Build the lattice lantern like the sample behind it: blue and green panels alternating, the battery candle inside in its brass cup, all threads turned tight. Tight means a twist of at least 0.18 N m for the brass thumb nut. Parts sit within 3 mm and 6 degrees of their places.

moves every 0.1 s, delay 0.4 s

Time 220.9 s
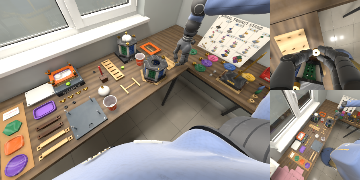C557 R582633400499600500542500409012t500482676i515518678m485517678e660516331

R478485483500455500500e493488502
R477487482500455500500e492488503
R476489481499454500500e492489504
R475489481499454501500e491489504
R473489481500454501500e490489504
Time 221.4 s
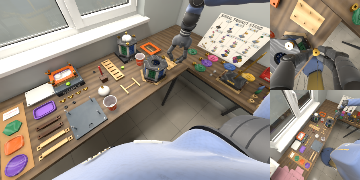C557 R572622392499600500596501474012t500482676i515518678m485517678e657507331

R472489479500454501500e488488505
R471491478499456500500e488488507
R471494478500459500500e487490508
R474499480500466501500e487494508
R483504486499477501500
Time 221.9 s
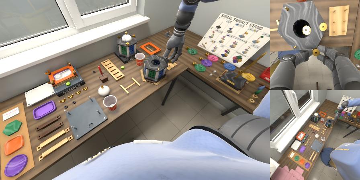C557 R561617383499600500587501550012t500482676i515518678m485517678e651499333

R491508493499486501500
R497508497
R499505498500499500500
hold
hold
